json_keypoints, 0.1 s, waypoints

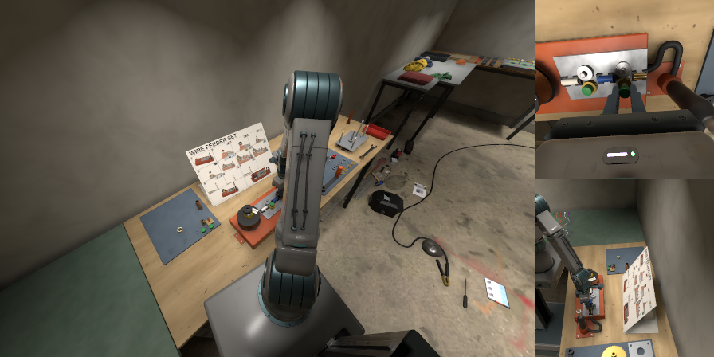R 397 -238 101, 0 0 -100, 19 -98 0, 18. Base. Camera -9 107 766, 57 -36 -73, -54 -84 0
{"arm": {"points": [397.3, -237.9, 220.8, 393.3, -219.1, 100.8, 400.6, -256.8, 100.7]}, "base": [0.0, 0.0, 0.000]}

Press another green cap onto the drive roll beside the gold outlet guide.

{"arm": {"points": [397.3, -237.7, 210.8, 394.4, -224.3, 90.7, 399.5, -251.5, 90.8]}, "base": [-0.1, 0.0, 0.000]}
